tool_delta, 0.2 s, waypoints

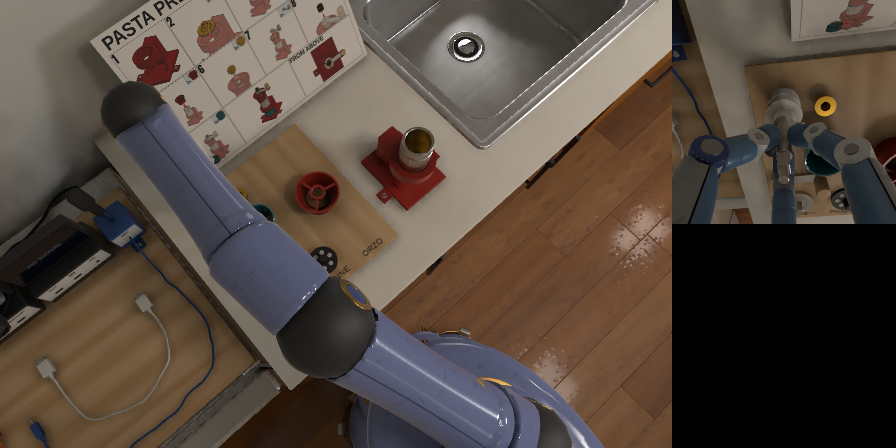R -245 738 285, 0 100 0, 100 0 8, 9, tips 0 -12 147, 10 6 148, -12 7 147. Base. Camera 1759, -3 96 30, 100 3 0

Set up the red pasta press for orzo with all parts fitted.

R500500500500500500491t500512494i488492491m515491491 B500500500
